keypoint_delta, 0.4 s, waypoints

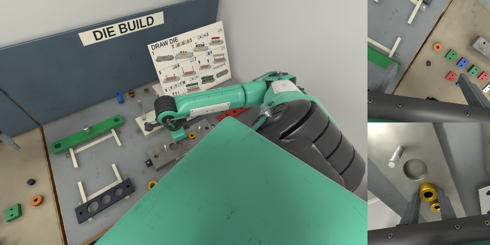R 0 635 396, 26 96 8, -31 0 95, 31. L -494 431 196, 0 100 0, -57 0 -82, 110. Base. Head -47 53. Camera 685, 0 80 60, 100 0 0

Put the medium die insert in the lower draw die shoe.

R500505501490500528509500469 L500500500 B501500500 E501500
